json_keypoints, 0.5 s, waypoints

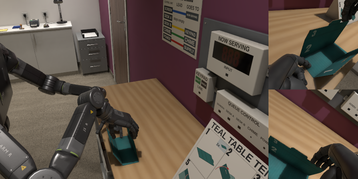R 480 -178 128, 1 7 -100, 100 -7 1, 56, tips 15 11 124, 21 82 125, 4 83 125, -12 83 122, -27 85 109. L 456 -21 19, -41 -59 -69, -88 46 12, 72, tips 15 12 123, 15 -105 123, 6 -43 74, -10 -40 67, -21 -39 60. Base. Camera 305 -856 695, 29 84 -46, 94 -34 -3
{"right": {"points": [479.0, -185.6, 247.5, 442.6, -174.8, 127.5, 518.3, -180.5, 128.1], "thumb": [15.0, 11.5, 124.3], "index": [21.0, 81.9, 125.0], "middle": [4.1, 82.9, 125.1], "ring": [-12.4, 83.1, 121.7], "little": [-27.5, 85.2, 109.0]}, "left": {"points": [505.4, 50.0, 101.7, 416.1, 0.0, 24.0, 496.6, -42.6, 13.1], "thumb": [15.1, 12.3, 123.0], "index": [15.1, -105.4, 123.3], "middle": [6.1, -43.5, 74.3], "ring": [-9.6, -40.0, 66.5], "little": [-20.9, -39.2, 59.8]}, "base": [0.0, 0.0, 0.000]}

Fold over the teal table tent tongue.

{"right": {"points": [494.4, -187.4, 259.9, 454.7, -176.0, 141.0, 530.6, -181.6, 139.5], "thumb": [15.1, 11.2, 124.3], "index": [21.0, 82.0, 124.7], "middle": [4.1, 81.9, 125.4], "ring": [-12.5, 83.4, 121.7]}, "left": {"points": [505.9, 49.7, 95.4, 416.7, -0.1, 18.8, 493.1, -40.5, 5.9], "thumb": [15.0, 12.0, 123.1], "index": [11.5, -96.5, 125.0], "middle": [6.1, -43.5, 74.2], "ring": [-9.7, -40.0, 66.0], "little": [-20.7, -39.3, 59.7]}, "base": [0.1, 0.0, 0.000]}
